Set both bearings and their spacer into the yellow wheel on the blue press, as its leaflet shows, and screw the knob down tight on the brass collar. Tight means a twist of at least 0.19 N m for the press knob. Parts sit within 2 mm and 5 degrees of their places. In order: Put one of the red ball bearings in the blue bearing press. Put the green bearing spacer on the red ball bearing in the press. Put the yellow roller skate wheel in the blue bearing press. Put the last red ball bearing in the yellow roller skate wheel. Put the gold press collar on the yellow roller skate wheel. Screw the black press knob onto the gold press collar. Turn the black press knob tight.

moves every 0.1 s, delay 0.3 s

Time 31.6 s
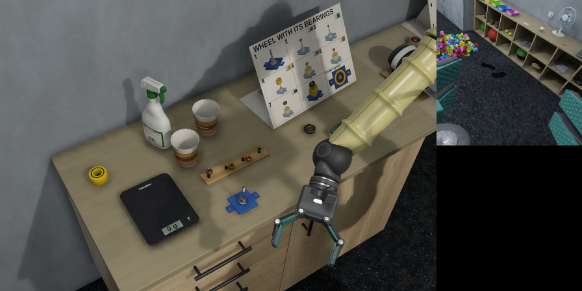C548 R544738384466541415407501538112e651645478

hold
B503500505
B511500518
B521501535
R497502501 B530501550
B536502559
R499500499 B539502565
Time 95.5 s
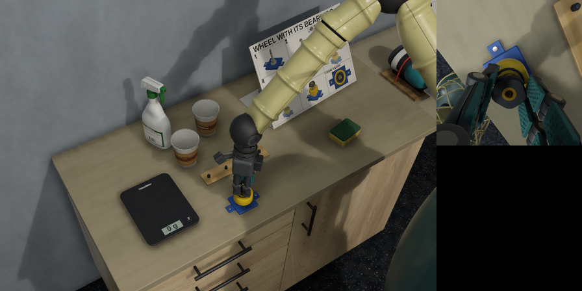C548 R517790471500600500535500594037e599651505

R501500499501556500500
R501500499501555499500e488485453
R501499499501553499500
R501499499501552499500
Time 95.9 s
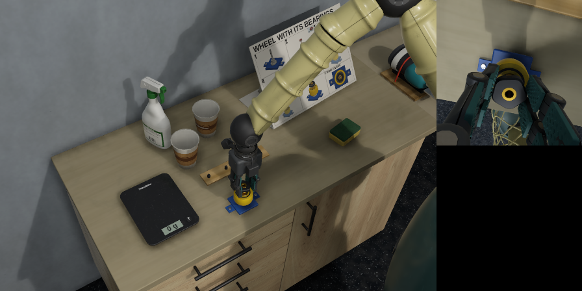C548 R517790471500600500593501537037e595642488

R501499499501551499500e493495476
R501499499501551499500e497499491
R501499500500536499500e499500498
R501499500500515499500
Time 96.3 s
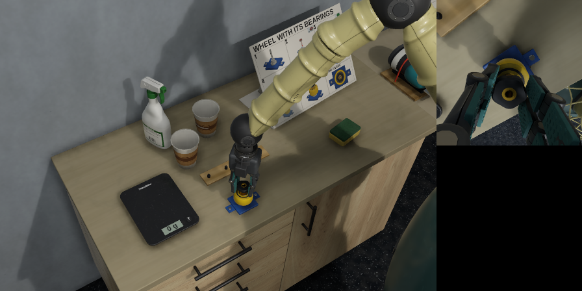C548 R517790471499600500591501460037e591637471

hold
hold
R501499499500500499514
hold
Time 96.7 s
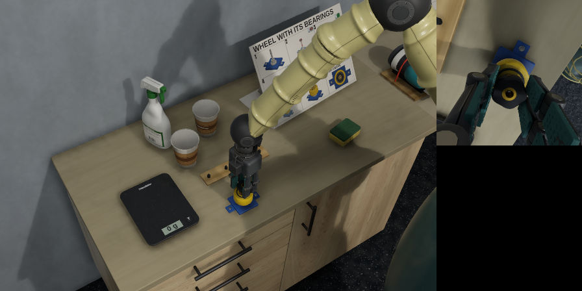C548 R517790471499600500567501426037e590637468

hold
hold
R500501500500494500500e503503513
R500501500500478500500e510509542
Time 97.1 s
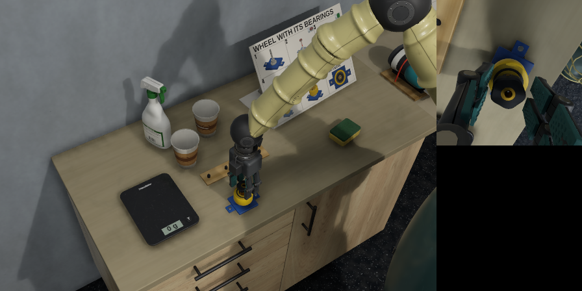C548 R517790471500600500566500425051e590637468

R501500500500463500500e517518567
R500500502499455500500
R500500501499452500500
R499500499500449500500
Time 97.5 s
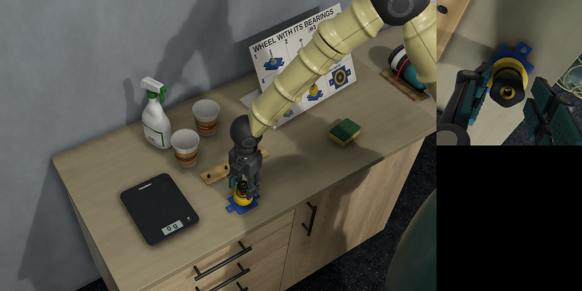C548 R517790471500600500577500436051e592639475

R500500498500447500500
R500501500499446500500
R500501501499445500500
R500500500500445500500
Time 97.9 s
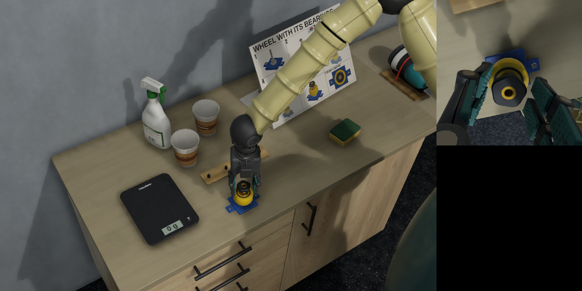C548 R517790471500600501599500512051e597647498

R500499499500445500500
R500500499499445500500
R500501500499445500500e506524524
R500501500499445500500
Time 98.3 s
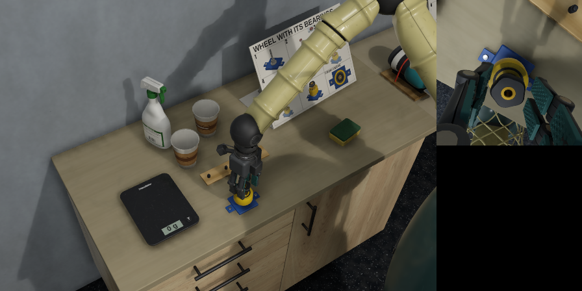C548 R517790471500600501558499581051e601658515

R499500499500444500500
R500500499500445500500
R500500500500447500500
R500500500500448500500
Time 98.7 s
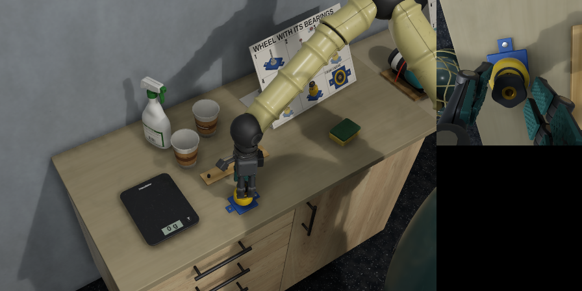C548 R518790471500600500479500598051e604669526

R500500499500447500500
R500500499500447500500
R500500500500448499500
R500500500500448499500
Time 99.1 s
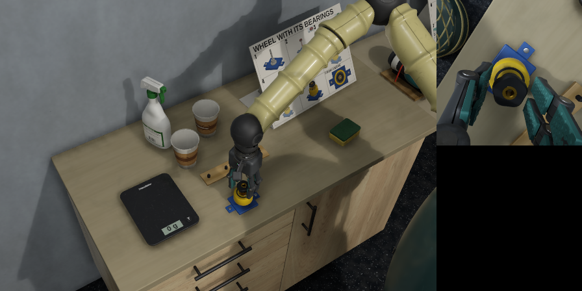C548 R517790471500600500415499552051e606678533

R499500499500447500500
R500501499499447500500
R500500500500447499500
R500500500500447500500
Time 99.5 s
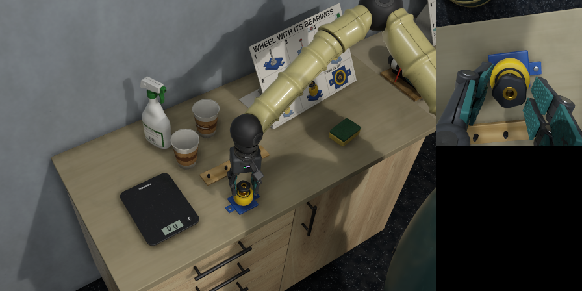C548 R517790471500600500403500476051e607686537

R500500499500447500500
R500500499500449500500
R500500500500453500500
R500500500500462500500
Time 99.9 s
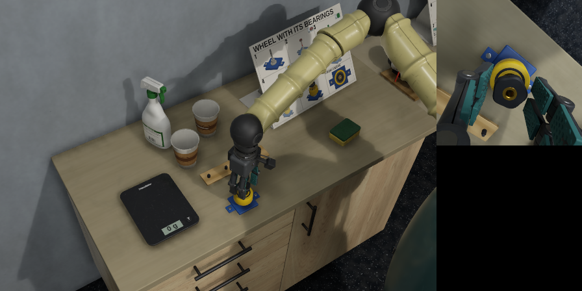C548 R517790471500600500441500419051e607692540

R500500500500480500500
hold
hold
R500500499500500500477
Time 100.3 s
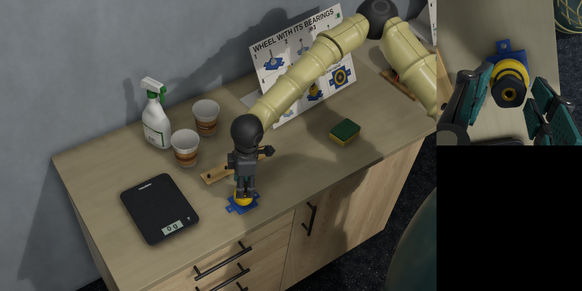C548 R517790471500600500509500400051e608697542

hold
hold
hold
R500500500500507500500
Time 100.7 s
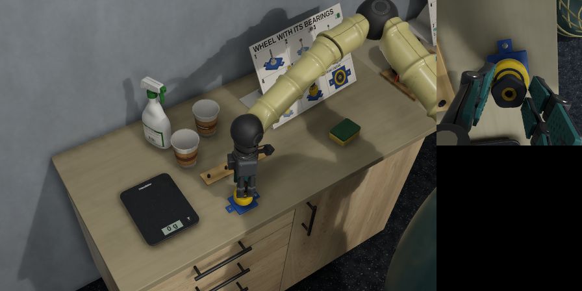C548 R517790471500600500511500401037e608697543

R500500500500524500500
R500500500500539500500
R500500500500548500500
R500500500500551500500
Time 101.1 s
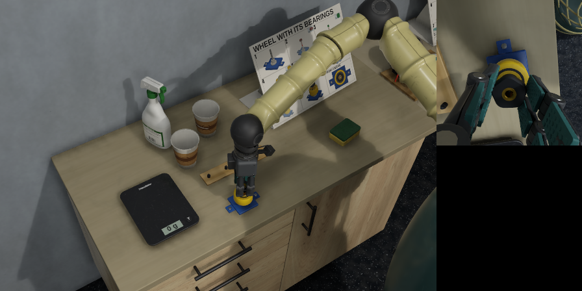C548 R517790471500600500502500400036e608697542

R500500500500552500500
R500500500500553500500
R500500500500553500500
R500500500500553500500
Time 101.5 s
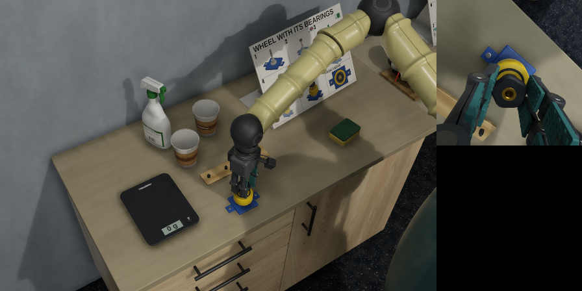C548 R517790471500600500436500423036e607692540

R501500500500553500500
R501500500501553500500
R501500500501553500500
R501500500500553500500
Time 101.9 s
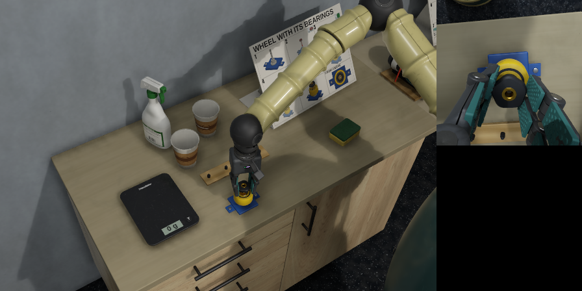C548 R517790471500600500400500492036e607686537

R501500500500553500500
R501500500501553500500
R501500500501553500500
R501500500501554500500
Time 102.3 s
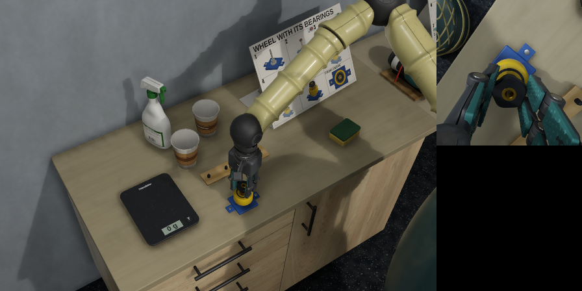C548 R517791471500600499425500566036e606679533

R501500500501555499500
R501500500501556499500
R501500499501556500500
R501500499501556500500e493472471
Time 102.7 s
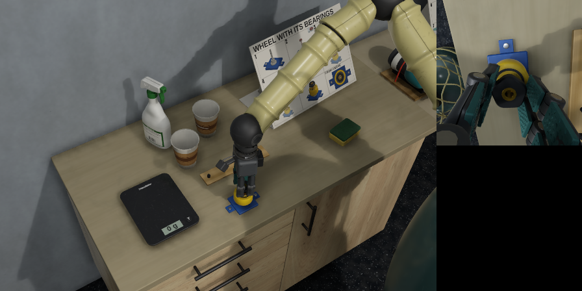C548 R517791471500600500495500600036e604670527

R501500499501555499500
R501500499501555499500
R501500499501555499500e491473463
R501500499501556499500
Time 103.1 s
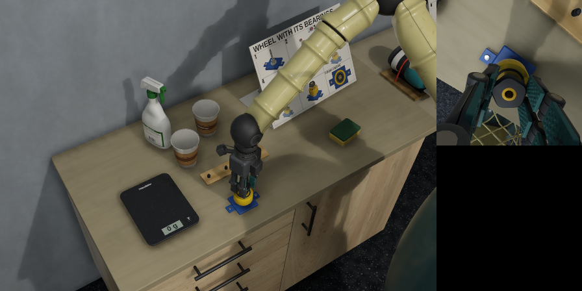C548 R517791471499600500571501570036e602660517

R501500499501556499500
R501500499501555499500
R501500499501551499500
R501500499501546499500e489484461
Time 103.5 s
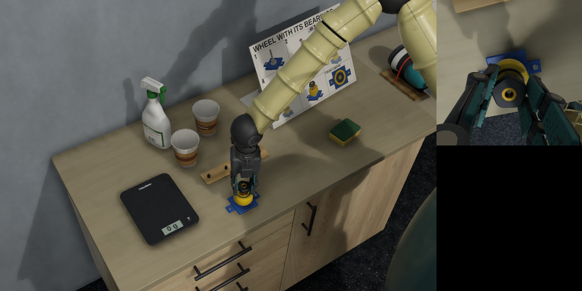C548 R517791471499600500600501494036e598649502

R501499499500531499500
R501499499500513499500
R501499500500503499500
hold
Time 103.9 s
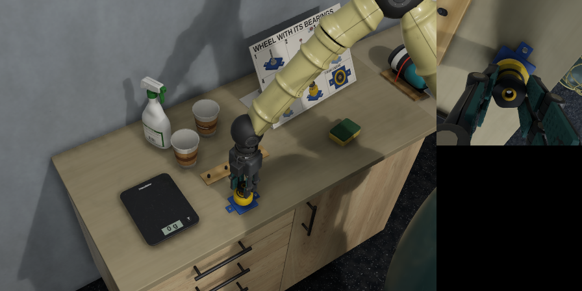C548 R517791471499600500571501430036e594642486

R500500500500500500500
hold
hold
hold
hold
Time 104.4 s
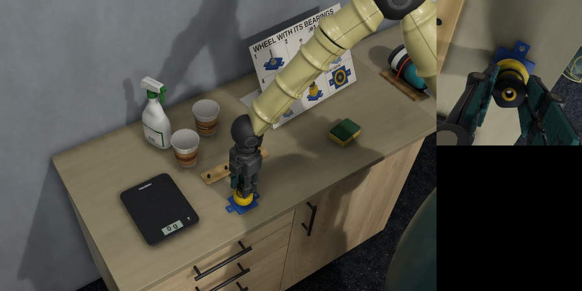C548 R517791471499600500566501425036e594641483

R500500500500500500514
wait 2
R500499499
R501499499500489499500
R501500499500472499500
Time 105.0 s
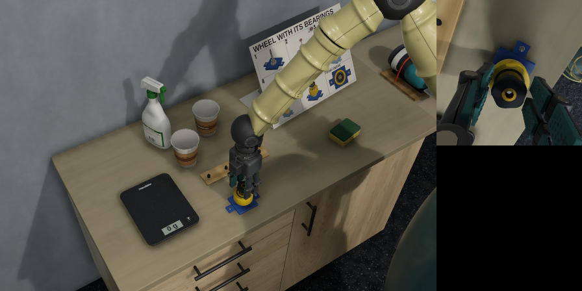C548 R517791471499600500566501425051e594641483

R501501500500458500500
R500500501500450500500
R500500500500446500500
R499500500500445500500
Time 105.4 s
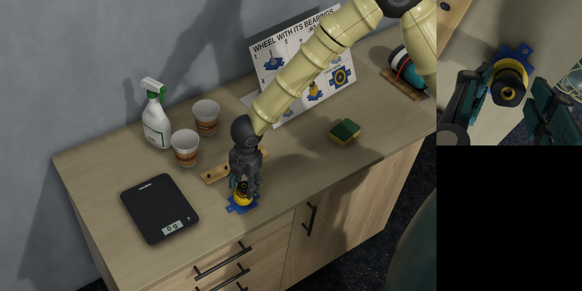C548 R517791471500600500580500439050e595642488

R500500500499445500500e509523536
R500500500499445500500
R500500499500445500500
R500500499500445500500
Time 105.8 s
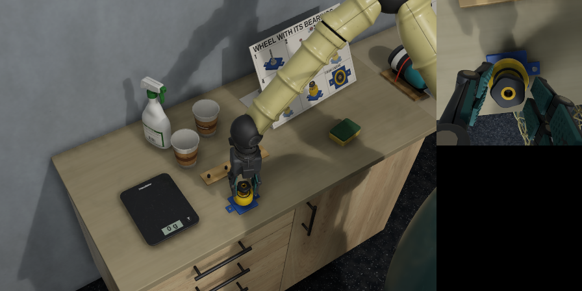C548 R517791471500600500597500524050e599651505

R500500499500445500500
R500501500499445500500
R500501500499444500500
R499500500500444500500
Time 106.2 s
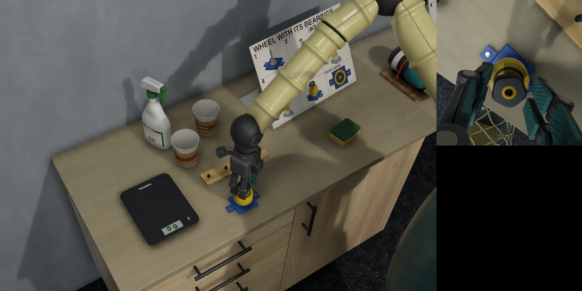C548 R517790471500600500548500588050e602661518

R499500499500445500500
R500500499500447500500
R500500499500448500500
R500500500500447500500
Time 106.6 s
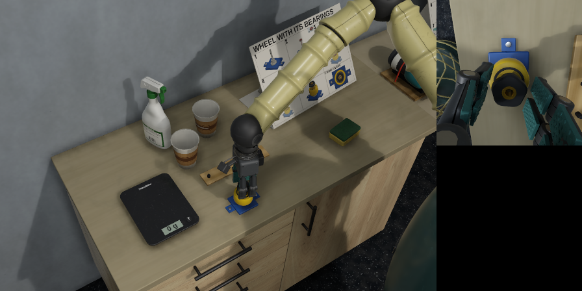C548 R517791471500600500466500594050e605672528

R500500500500447499500
R500500500500448499500
R500500499500448500500
R500500499500447500500
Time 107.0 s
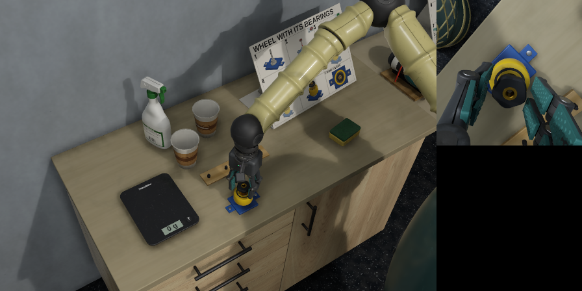C548 R517791471500600500409499542050e606681534

R500500499500447500500
R500500500500447499500
R500500500500447499500
R500500500500447500500
